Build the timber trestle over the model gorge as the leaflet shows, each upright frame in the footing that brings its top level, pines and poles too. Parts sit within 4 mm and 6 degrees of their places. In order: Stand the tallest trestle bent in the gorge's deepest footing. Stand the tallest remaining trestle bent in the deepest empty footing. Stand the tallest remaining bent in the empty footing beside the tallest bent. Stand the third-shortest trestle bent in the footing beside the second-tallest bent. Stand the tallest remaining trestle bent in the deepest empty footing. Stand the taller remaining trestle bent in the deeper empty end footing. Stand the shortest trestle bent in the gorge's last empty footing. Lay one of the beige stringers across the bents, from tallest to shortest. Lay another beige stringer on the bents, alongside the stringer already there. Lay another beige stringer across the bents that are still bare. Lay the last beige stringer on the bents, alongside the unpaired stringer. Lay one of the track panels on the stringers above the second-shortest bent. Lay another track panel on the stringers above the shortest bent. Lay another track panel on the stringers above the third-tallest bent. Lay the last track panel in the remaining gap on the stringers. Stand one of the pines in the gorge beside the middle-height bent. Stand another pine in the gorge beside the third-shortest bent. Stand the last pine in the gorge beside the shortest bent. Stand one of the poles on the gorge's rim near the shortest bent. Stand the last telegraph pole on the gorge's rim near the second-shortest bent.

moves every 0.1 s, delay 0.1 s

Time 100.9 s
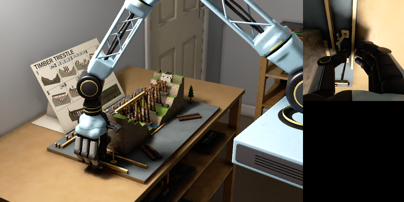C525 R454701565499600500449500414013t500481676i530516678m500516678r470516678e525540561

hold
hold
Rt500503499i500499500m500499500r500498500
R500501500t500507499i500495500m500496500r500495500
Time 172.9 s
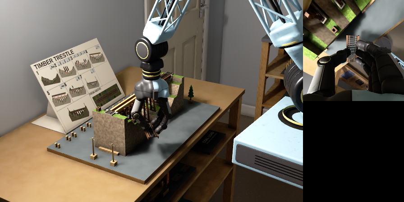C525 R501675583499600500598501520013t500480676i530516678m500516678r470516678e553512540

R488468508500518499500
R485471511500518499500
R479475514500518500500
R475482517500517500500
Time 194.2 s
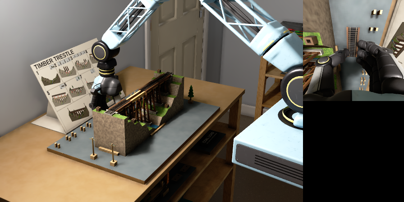C525 R458696640499600500415499552021t500476676i530521678m500521678r470521678e534551597

R495492491
R495499492
R497503496
hold
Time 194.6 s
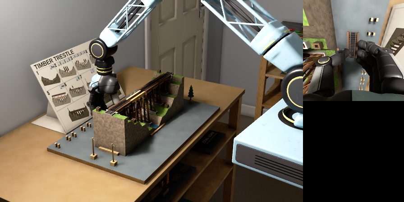C525 R456694637499600500415499552020t500477676i530521678m500521678r470521678e534550595

hold
hold
hold
R500505500
R500510500
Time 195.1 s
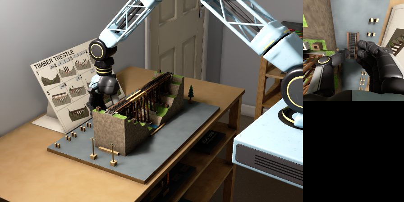C525 R456695637499600500415499552020t500477676i530521678m500521678r470521678e534550595

R500511500
R500507500
R500503500
hold
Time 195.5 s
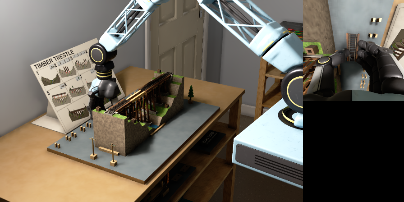C525 R456699637499600500415499552020t500477676i530521678m500521678r470521678e532552596

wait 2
Rt500503500i500496500m500496500r500496500
Rt500504500i500494500m500495500r500494500
Rt500504500m500495500
Rt500504500i500494500m500495500r500494500
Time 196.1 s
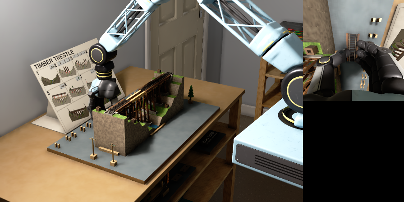C525 R456699637499600500415499552015t500479676i530517678m500517678r470517678e532552596

Rt500499500i500494500m500495500r500494500
Rt500501499i500498499m500499499r500498499
Rt500505498i500498498m500499499r500498498
Rm500499499
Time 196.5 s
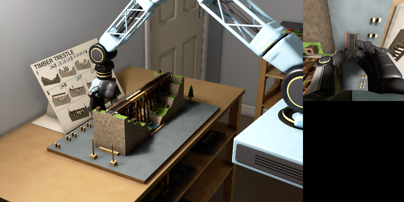C525 R456699637499600500415499552013t500478676i530514679m500514678r470514679e532552596

R500497500i500498499r500498499
R500490500
R500481500
R501473500
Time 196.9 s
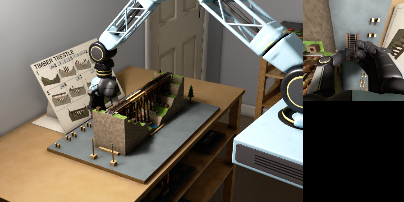C525 R456696637499600500415499552013t500479676i530515678m500515678r470515678e533551595

R503467499
R505461498
R509456497
R514453495500499499500
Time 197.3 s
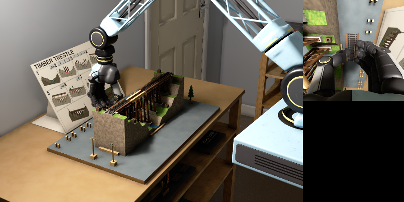C525 R457681636499600501415498552013t500479676i530515678m500515678r470515678e538543592

R521454492
R529459488
R535466486
R538474485499499500500
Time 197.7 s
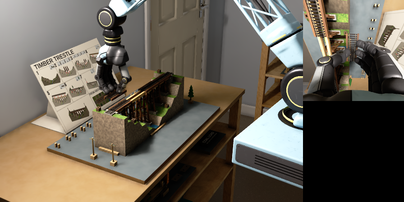C525 R468662632499600501414498551013t500479676i530515678m500515678r470515678e549529585

R537482486
R535489487
R526499490
R515509494
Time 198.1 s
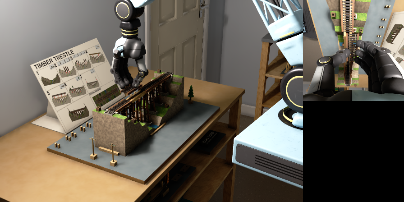C525 R483655626498600501414498550013t500479676i530515678m500515678r470515678e562517578

R506512498
R501507500
hold
hold
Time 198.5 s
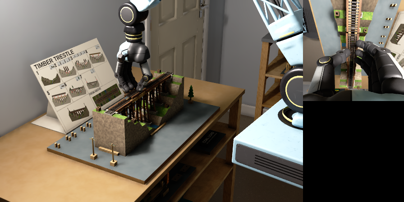C525 R486659625499600500414499551013t500479676i530515678m500515678r470515678e563517578

R500502500
R499503500
R499504500
R500504500
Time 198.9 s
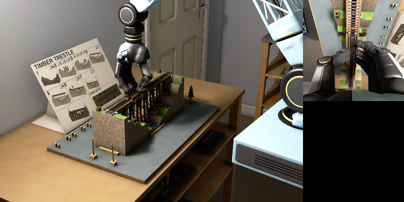C525 R485659625499600500414499551013t500479676i530515678m500515678r470515678e563517578

hold
hold
R500500500
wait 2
R500501500
R500503500
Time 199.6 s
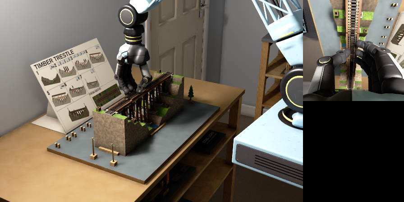C525 R485660625499600500414499551013t500479676i530515678m500515678r470515678e562517579

R500504500
R500503500
R500502500
hold
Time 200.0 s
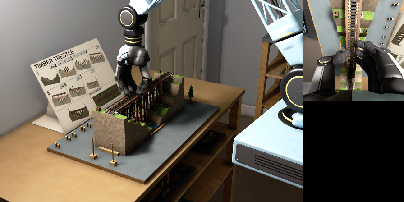C525 R485662625499600500414499551013t500479676i530515678m500515678r470515678e561518579

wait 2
Rt500503498i500499499m500500499r500499499
Rt500500499i500503500m500504500r500503500
Rt500498500i500506500m500506500r500506500
Rt500497500i500506500r500506500
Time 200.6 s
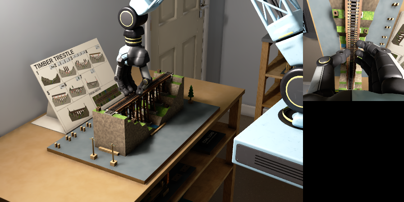C525 R485662625499600500414499551015t500479675i530517678m500517678r470517678e561518579

Ri500504500
hold
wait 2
R501499500
R501498500
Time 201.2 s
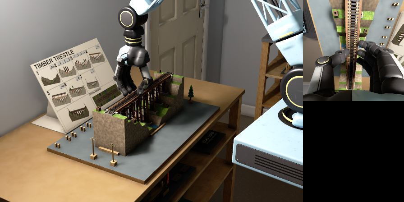C525 R485662625499600500414499551022t500476676i530521678m500521678r470522678e561518579

R500492500
R501485502500498499500
R506482507501494499500
R513483513502489499500
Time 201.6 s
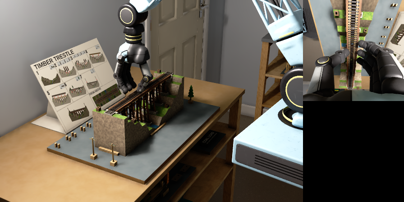C525 R486659625499600500413499550022t500476676i530521678m500521678r470522678e563517578

R519488520503485499500
R523495524503483500500
R525500526503482500500
R524502525503482499500
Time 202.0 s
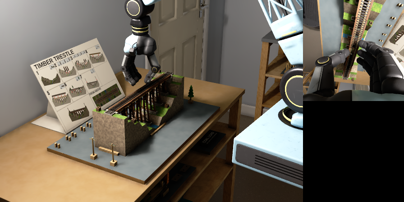C525 R493653633500600504405498531022t500476676i530521678m500521678r470522678e569514579

R523502524504482499500
R522502523504482500500
R522502522503482501500
R521502521503482501500
